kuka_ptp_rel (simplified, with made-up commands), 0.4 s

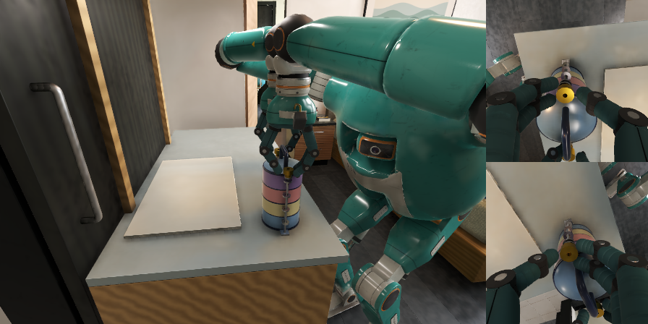R joints 136 59 -73 123 110 -91 -42, 389 -62 866, 1 0 -100, -74 67 -1, 18, tips 0 -18 144, 12 18 146, -12 15 145. L joints 128 52 -66 113 -75 99 63, 432 43 865, 0 0 -100, 89 -46 0, 21, tips 0 19 145, 12 -18 146, -12 -20 146. Torso joints 277. Base. Camera 694 406 1077, -37 -83 -41, -91 42 -2

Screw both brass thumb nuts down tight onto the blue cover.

R: PTP_REL {A1 0.29, A2 0.04, A3 0.22, A4 -0.21, A5 0.40, A6 -0.28, A7 -0.09}
R: GRIP(24.5)
R: SET_thumb({thumb_x 0.0, thumb_y -2.9, thumb_z 1.0})
R: SET_index({index_x 0.0, index_y 1.3, index_z 0.0})
R: SET_middle({middle_x 0.0, middle_y 5.8, middle_z 1.0})
L: PTP_REL {A1 0.29, A2 0.01, A3 0.18, A4 -0.17, A5 0.32, A6 0.25, A7 -0.02}
L: GRIP(27.8)
L: SET_middle({middle_x 0.0, middle_y 1.7, middle_z 0.0})
